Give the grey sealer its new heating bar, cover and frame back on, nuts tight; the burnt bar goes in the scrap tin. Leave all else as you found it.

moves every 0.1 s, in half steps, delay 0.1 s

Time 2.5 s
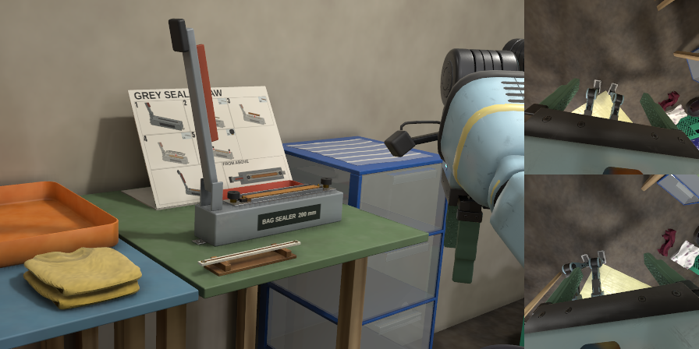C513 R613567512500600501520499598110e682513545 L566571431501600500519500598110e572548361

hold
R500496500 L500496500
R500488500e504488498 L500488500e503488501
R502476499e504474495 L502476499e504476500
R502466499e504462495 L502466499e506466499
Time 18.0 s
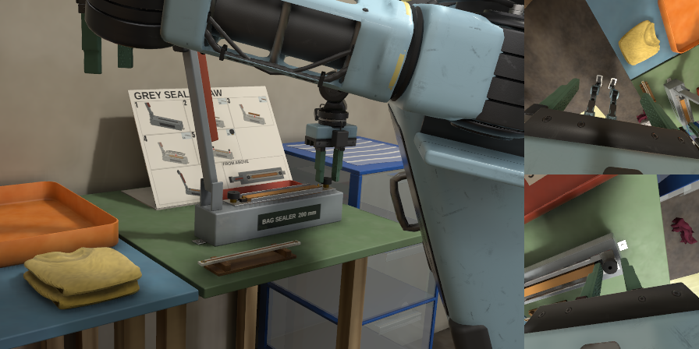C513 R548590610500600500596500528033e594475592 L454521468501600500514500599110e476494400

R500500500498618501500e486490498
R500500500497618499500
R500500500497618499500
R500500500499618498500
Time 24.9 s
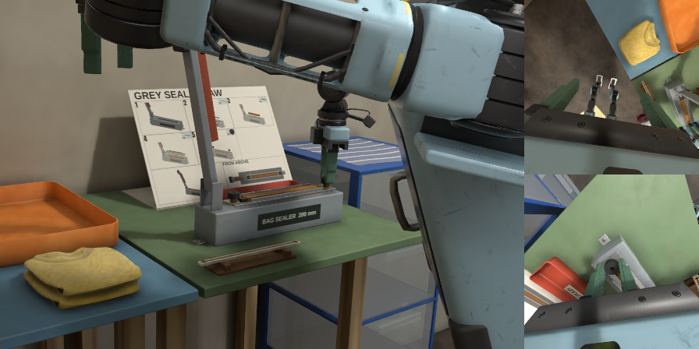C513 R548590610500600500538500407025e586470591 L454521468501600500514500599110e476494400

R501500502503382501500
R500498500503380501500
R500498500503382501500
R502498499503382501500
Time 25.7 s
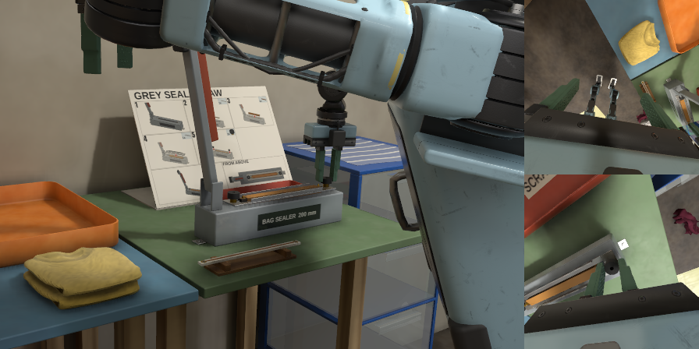C513 R547590610499600500582500557025e596477592 L454521468501600500514500599110e476494400

R506498499502382499500
R506498499502382499500
R507498501504382498500
R507496501504384498500
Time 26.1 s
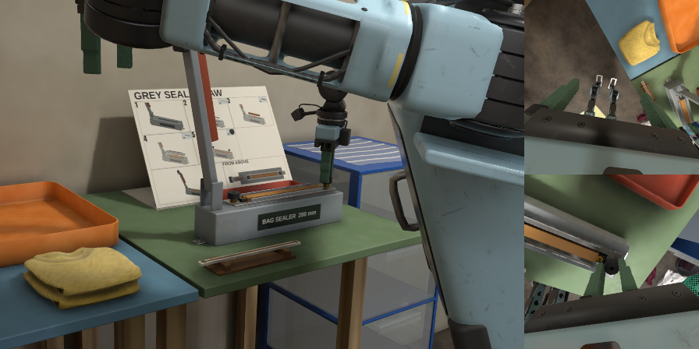C513 R547590609499600499507501600025e599479593 L454521468501600500514500599110e476494400

R508496503504382498500
R508496503504382498500
R506496504504382500500
R507496505504384500500
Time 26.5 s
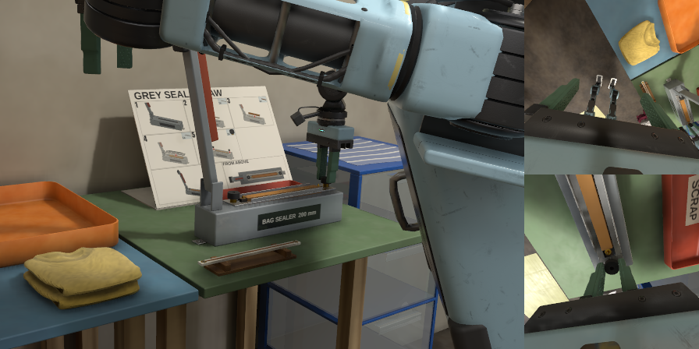C513 R547590609499600499427500568025e601481593 L454521468501600500514500599110e476494400

R507496505504382500500
R507496505505382502500
R505496506505382502500
R505496506504382500500
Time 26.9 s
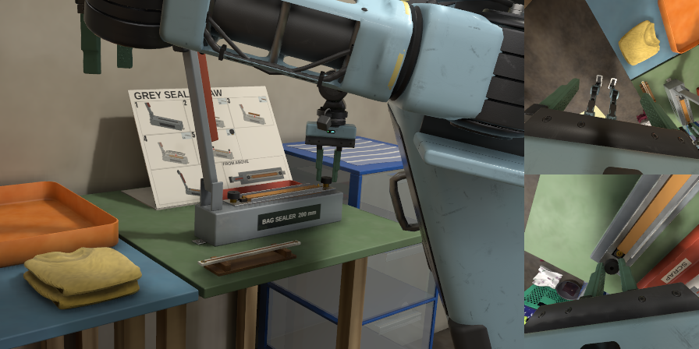C513 R547590609500600499401500486025e602483593 L454521468501600500514500599110e476494400

R505496504504382500500
R503496505503406501500
R503496505503452501500
hold
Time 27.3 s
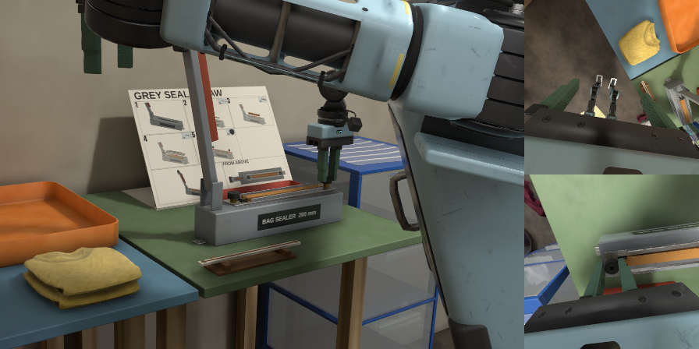C513 R548590609500600499431499428025e603483593 L454521468501600500514500599110e476494400

hold
R500500500500500500500
hold
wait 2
R501498502500542500510
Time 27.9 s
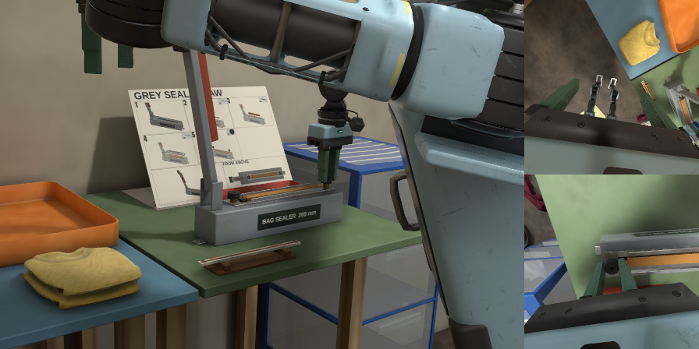C513 R548590609500600499431499427025e603483593 L454521468501600500514500599110e476494400

R502498504500580500508
R502498504500598500500
R501498502497608499500
R500500500497616499500
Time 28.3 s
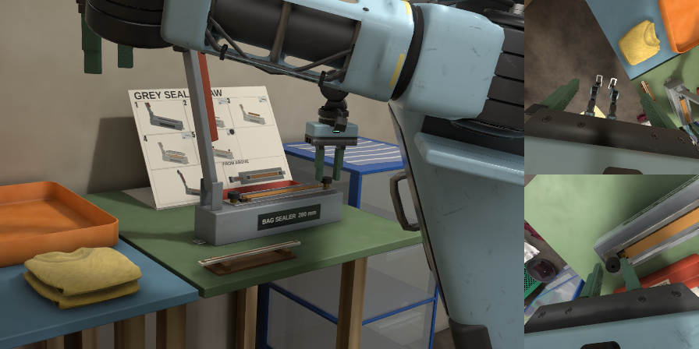C513 R548589610500600500401500488033e602481593 L454521468501600500514500599110e476494400

R500500500497618499500e496496500
R500500500498618501500
R500500500497616499500
R500500500497616499500
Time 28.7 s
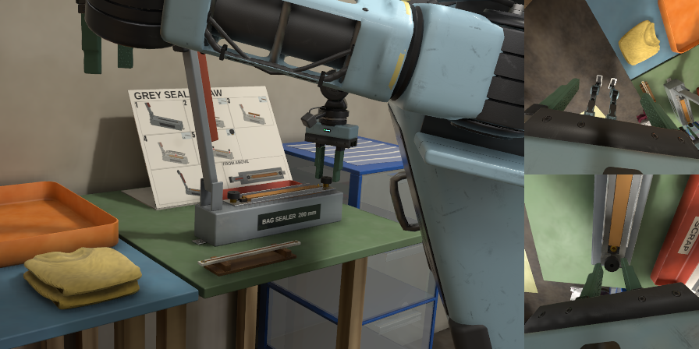C513 R548589610500600500429500570033e601480592 L454521468501600500514500599110e476494400

R500502500497616499500
R499500498497618499500e494494501
R500500500499616498500
R500502500500616500500
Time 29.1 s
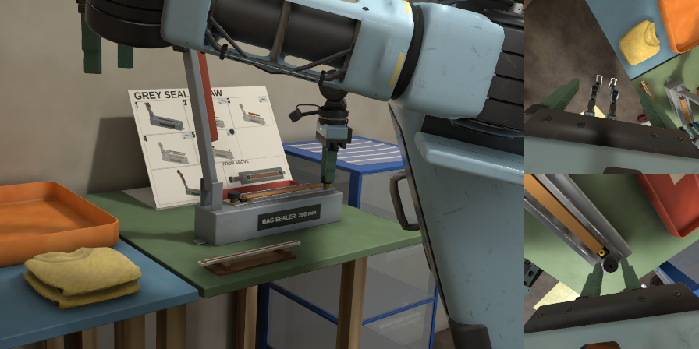C513 R548589610500600500509500600033e599478593 L454520468501600500514500599110e476494400

R500502500498618501500
R498498501498618501500
R500500500497616499500
R500500500497618499500
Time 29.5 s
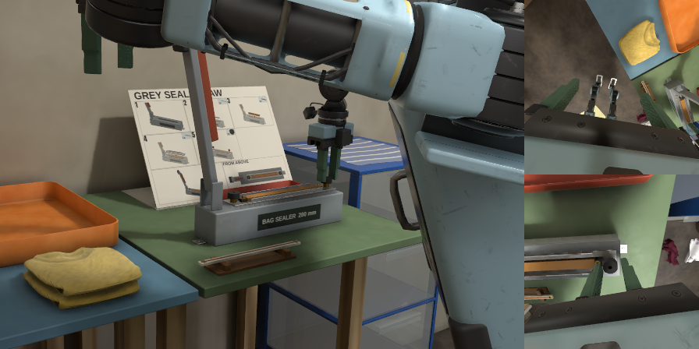C513 R548589610500600500583500556033e595476592 L454521468501600500514500599110e476494400

R500500500498618501500
R500500500498616501500
R500502500498616501500
R500502500498618501500
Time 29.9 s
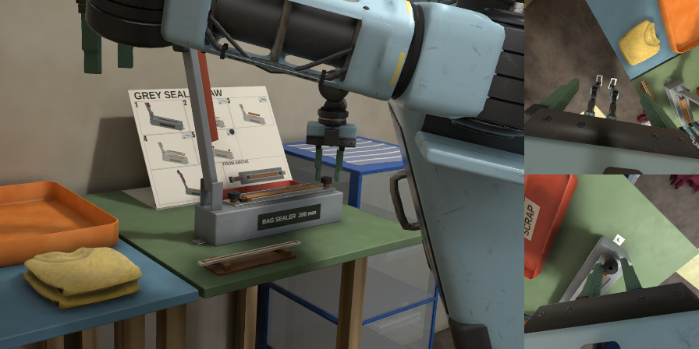C513 R548590610500600500596500471033e591473592 L454521468501600500514500599110e476494400

R499500498497618499500
R500500500497616499500
R500500500498616501500
R500500500500592500485e479488495
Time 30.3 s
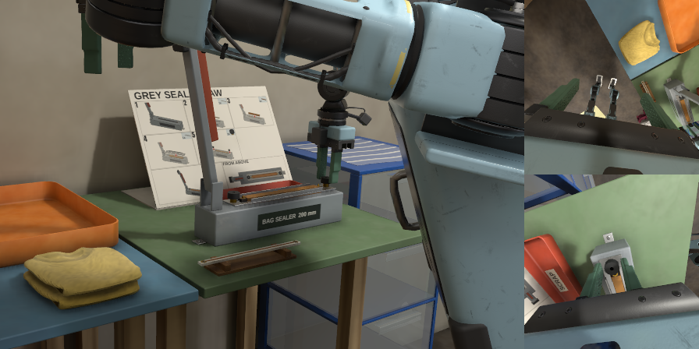C513 R548590610500600500538500407033e585469591 L454521468501600500514500599110e476494400

R500500500500548500500
R500500500500492500500
R499498503500434500500
R501498502501398502500
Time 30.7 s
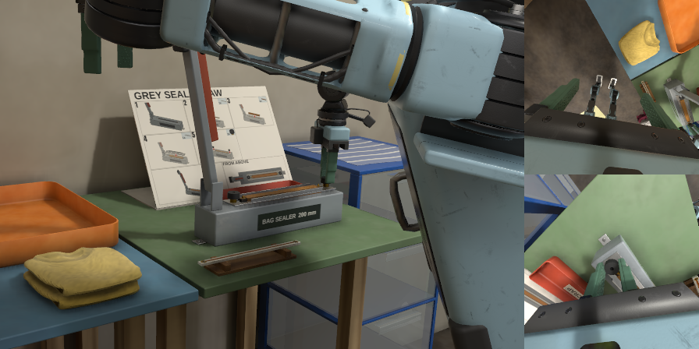C513 R548590610500600500539500408025e586470591 L454520468501600500514500599110e476494400

R500498500503388501500
R500498500503388501504
R500498500503386501500
R502498499503386501500
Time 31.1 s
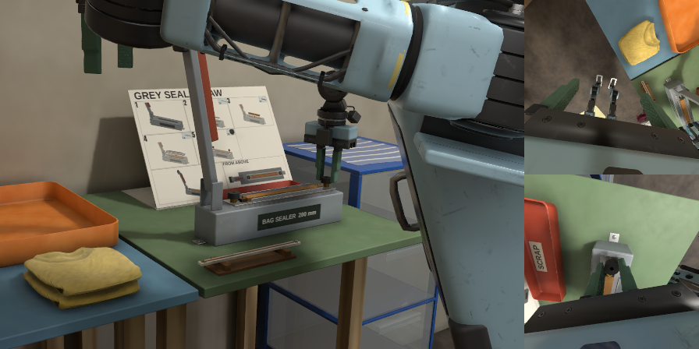C513 R548590610500600500595500469025e593474592 L454521468501600500514500599110e476494400

R502498499503388501500
R504498498503388501500
R504498498503386501500
R504496500502386499500
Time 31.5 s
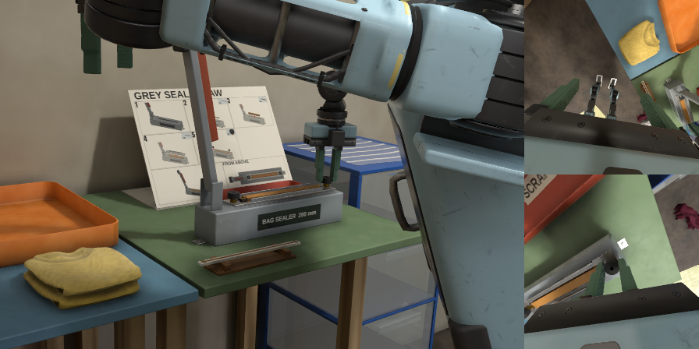C513 R547590610499600500586500551025e596477592 L454521468501600500514500599110e476494400

R506496499502388499500
R506496499502386499500
R507496501502388499500
R507496501504388498500
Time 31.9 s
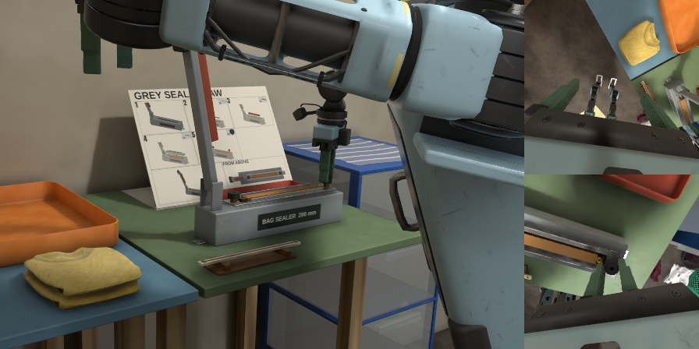C513 R547590610499600499517501598025e599479593 L454521468501600500514500599110e476494400

R507496501504388500500
R508496503504386498500
R508496503504388498500
R506496504504388500500
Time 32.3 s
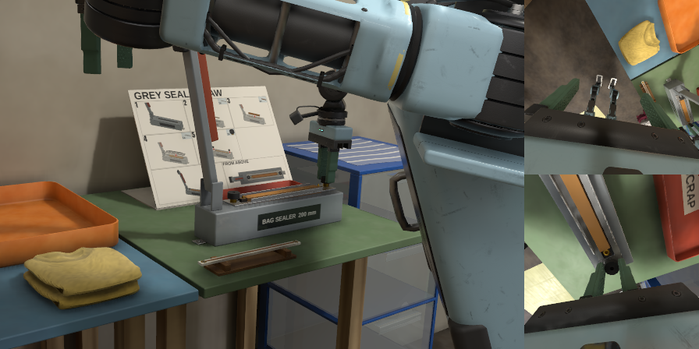C513 R547590609499600499437500578025e601481593 L454521468501600500514500599110e476494400

R507496505504388500500
R507496505504388500500
R505496506504388500500
R505494506505386502500
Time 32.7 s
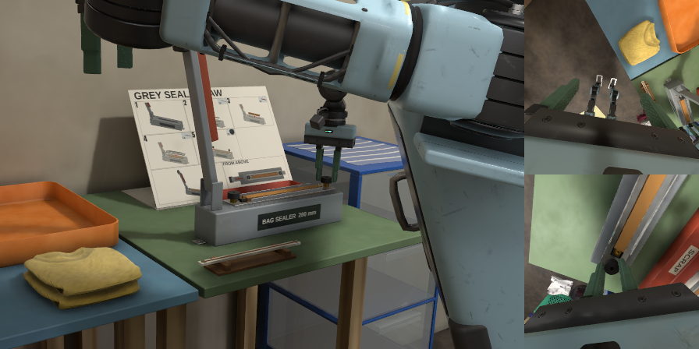C513 R547590609500600498400500504025e602483593 L454521468501600500514500599110e476494400

R505494506505388502500
R505494504505388502500
R503494505504388500500
R503494505503414501500
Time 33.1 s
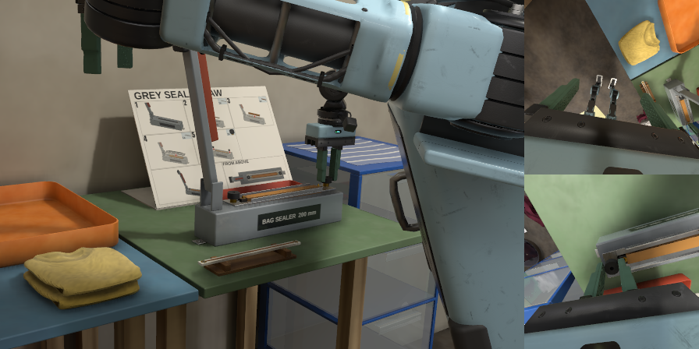C513 R548590609500600499431500427025e603483593 L454521468501600500514500599110e476494400

R503494505503458501500
hold
hold
R500500500500500500500
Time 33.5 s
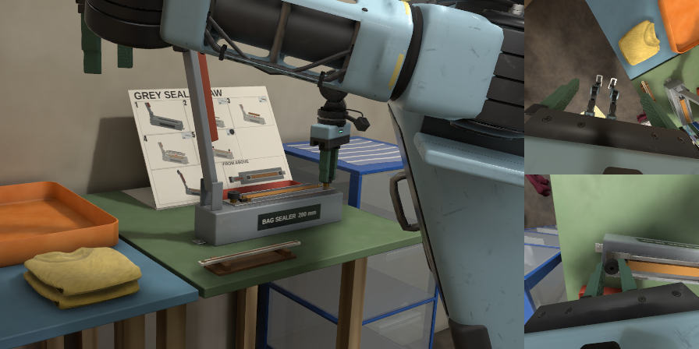C513 R548590609500600499447499415025e604484593 L454520468501600500514500599110e476494400

hold
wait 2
R501498502500542500510
R502496504500580500508
R502496504500598500500
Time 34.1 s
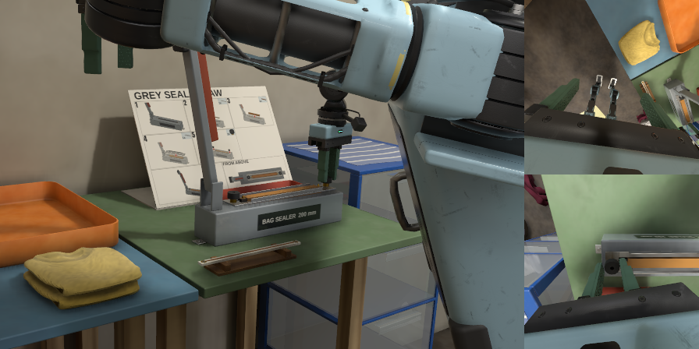C513 R548589610500600500424500435034e603483593 L454521468501600500514500599110e476494400

R501498502498606501500 L500500500
R500500500497614499500
R500500500497616499500e496498500
R499500498497614499500
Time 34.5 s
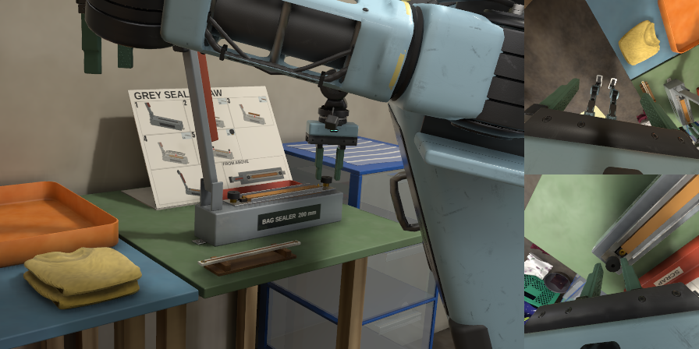C513 R548589610500600500401500513033e602481592 L454521468501600500514500599110e476494400

R499500498498614501500
R500500500498616501500
R500502500497616499500
R500502500497616499500
